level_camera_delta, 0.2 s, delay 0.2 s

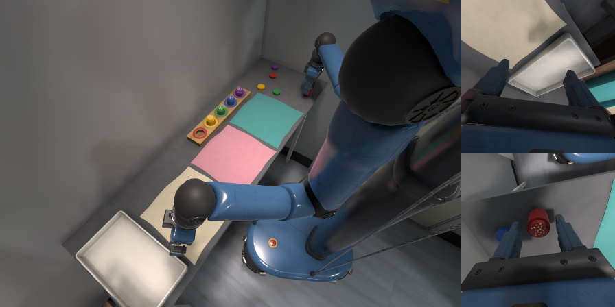R 374 705 860, 0 100 0, -58 0 -82, 58. L -140 590 155, -33 95 0, -2 0 -100, 94. Base. Camera 748, -1 83 56, 100 1 0

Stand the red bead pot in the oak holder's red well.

R501508499500500500500 L500500500 B500500500
